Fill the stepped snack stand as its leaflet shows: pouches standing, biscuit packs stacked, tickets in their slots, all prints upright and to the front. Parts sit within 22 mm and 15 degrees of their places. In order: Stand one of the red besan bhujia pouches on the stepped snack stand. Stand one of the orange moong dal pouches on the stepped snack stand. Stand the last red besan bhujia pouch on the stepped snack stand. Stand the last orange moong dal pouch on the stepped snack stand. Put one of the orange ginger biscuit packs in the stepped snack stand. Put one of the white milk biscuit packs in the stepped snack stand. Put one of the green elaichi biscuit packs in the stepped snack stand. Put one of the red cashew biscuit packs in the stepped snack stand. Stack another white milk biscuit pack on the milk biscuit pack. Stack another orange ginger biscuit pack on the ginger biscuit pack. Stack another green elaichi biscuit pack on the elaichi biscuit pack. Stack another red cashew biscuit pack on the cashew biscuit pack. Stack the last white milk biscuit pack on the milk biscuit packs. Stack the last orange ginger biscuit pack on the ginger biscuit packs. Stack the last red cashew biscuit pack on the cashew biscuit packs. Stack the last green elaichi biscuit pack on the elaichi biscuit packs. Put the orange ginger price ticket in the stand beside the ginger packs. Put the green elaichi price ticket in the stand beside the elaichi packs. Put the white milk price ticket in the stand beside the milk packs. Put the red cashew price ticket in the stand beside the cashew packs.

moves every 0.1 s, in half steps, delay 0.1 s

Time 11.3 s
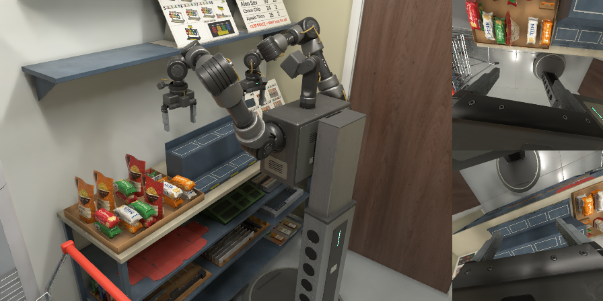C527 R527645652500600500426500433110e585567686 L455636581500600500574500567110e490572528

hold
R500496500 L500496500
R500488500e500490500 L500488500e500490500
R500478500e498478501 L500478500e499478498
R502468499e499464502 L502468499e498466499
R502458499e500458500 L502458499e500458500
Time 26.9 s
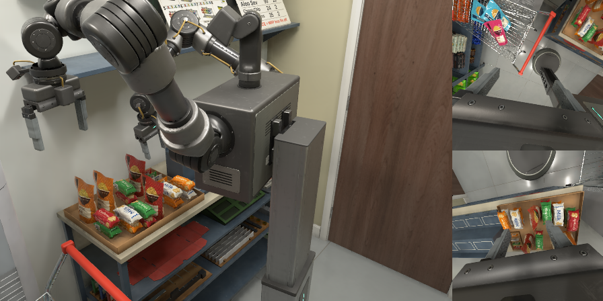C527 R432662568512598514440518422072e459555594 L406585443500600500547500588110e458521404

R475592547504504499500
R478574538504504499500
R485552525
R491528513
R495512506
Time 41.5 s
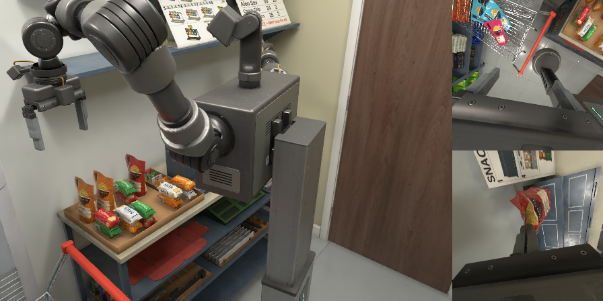C527 R521657748468591526571541442002e540591666 L407585443500600500547500588110e458521404

hold
R500506487500502500500e533498498
R500508479e565498499
R501508477500500500500e572502495
R501512481
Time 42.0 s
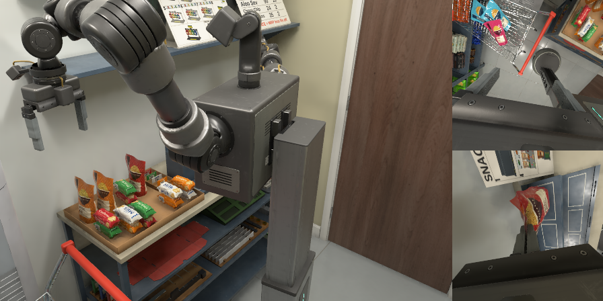C527 R521658746469591526570540441002e547591666 L406585443500600500547500588110e458521404

R500518487
R499520496
R496516499
R498512501
R502506499
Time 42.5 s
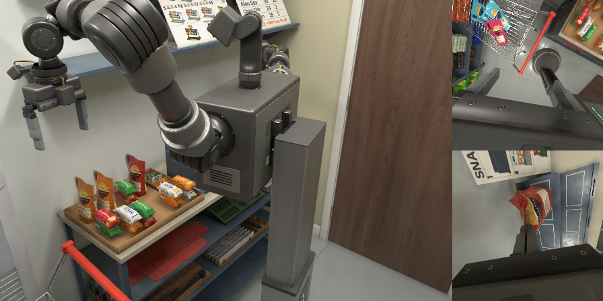C527 R521663744469591526570540442002e554594665 L406585443500600500547500588110e458521405

R502502499
hold
hold
hold
hold
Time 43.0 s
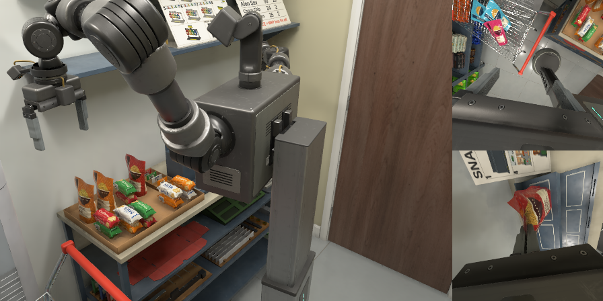C527 R521663744469591526570541442002e554594665 L407585443500600500547500588110e458521405

hold
hold
hold
hold
hold
hold
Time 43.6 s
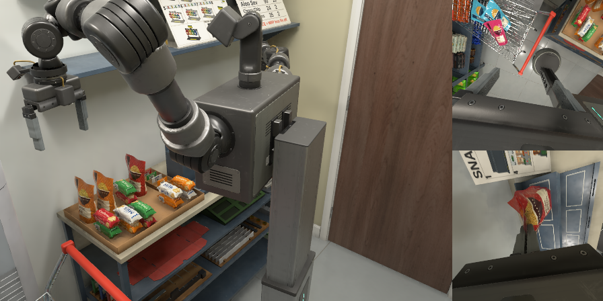C527 R521663744469591526570540442002e554594665 L407585443500600500547500588110e458521405

hold
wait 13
R500492500
R499482498
R499474498
R499470498
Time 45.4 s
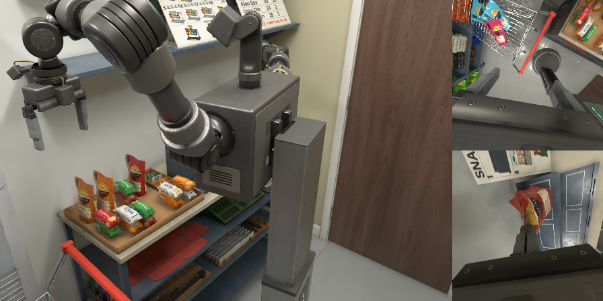C527 R521661744469591526570541442002e554593665 L407585443500600500547500588110e458521405

R497470497
R492474494
R487486491
R489500491
R494514495
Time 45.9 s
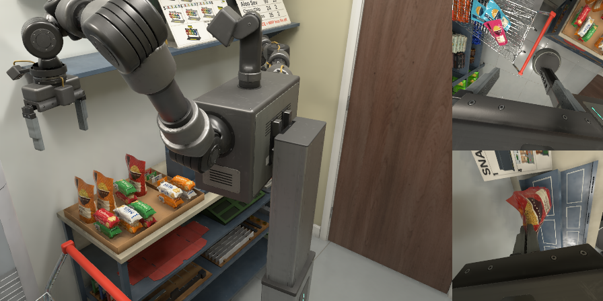C527 R519656742469591526570540442002e555591665 L407585443500600500547500588110e458521405

R499524498
R500528500
R500522500
R499516498
R499510498
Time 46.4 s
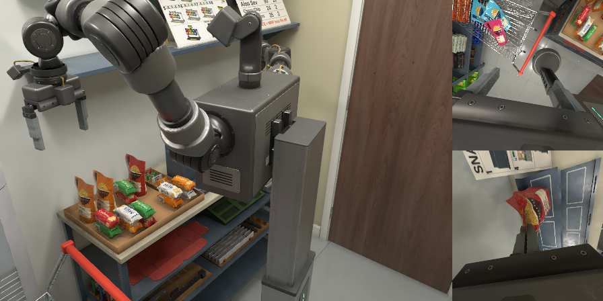C527 R519662742469591526570540441002e556593665 L407585443500600500547500588110e458521405

hold
R500502500
hold
hold
hold
